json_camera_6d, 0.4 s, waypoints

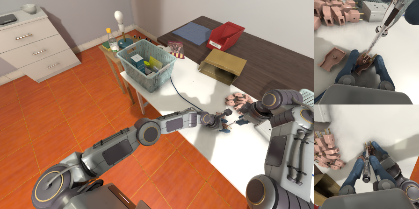R 379 70 470, 6 47 88, -66 68 -32, 12. L 366 116 561, 88 30 37, -9 86 -50, 38. Base. Camera 559, 0 -50 -87
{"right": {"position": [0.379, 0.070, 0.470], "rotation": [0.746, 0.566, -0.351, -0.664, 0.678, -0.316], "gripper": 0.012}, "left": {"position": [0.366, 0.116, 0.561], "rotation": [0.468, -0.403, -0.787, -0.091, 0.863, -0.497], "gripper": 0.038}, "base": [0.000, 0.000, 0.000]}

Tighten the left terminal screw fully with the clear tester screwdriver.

{"right": {"position": [0.379, 0.068, 0.471], "rotation": [0.746, 0.566, -0.352, -0.664, 0.678, -0.315], "gripper": 0.000}, "left": {"position": [0.365, 0.116, 0.561], "rotation": [0.470, -0.403, -0.785, -0.084, 0.865, -0.495], "gripper": 0.030}, "base": [0.000, 0.000, 0.001]}
